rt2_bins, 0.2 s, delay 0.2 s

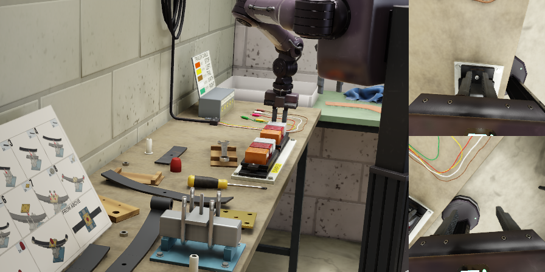R 393 -358 167, 0 0 -100, -22 -97 0, 79. L 423 -113 58, 4 0 -100, -87 -50 -3, 20. Base. Camera -994 1698 609, 68 -69 -25, -71 -71 5

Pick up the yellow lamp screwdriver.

0 128 128 128 128 128 128 73 127 128 138 128 128 128 208 128 128 128
